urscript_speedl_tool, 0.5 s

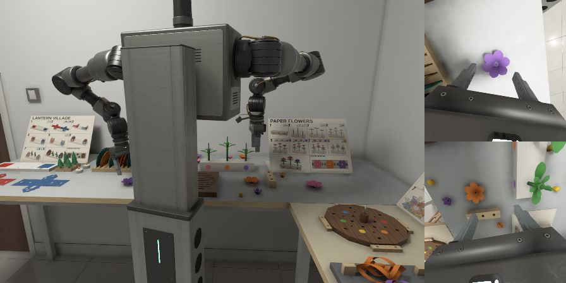R 208 317 1162, 0 100 0, -4 0 100, 79. L -402 405 1097, 17 98 -11, -55 0 -83, 80. Base. Camera 474, 0 24 97, 100 1 0

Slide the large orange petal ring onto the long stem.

speedl(in_tool([0.043, -0.118, 0.133, -0.02, -0.01, 0.34]), a=5) # right
rq_move(71) # right
speedl(in_tool([-0.001, 0.001, -0.001, 0.00, 0.00, 0.00]), a=5) # left
rq_move(68) # left
set_base([0.000, 0.000, 0.000])
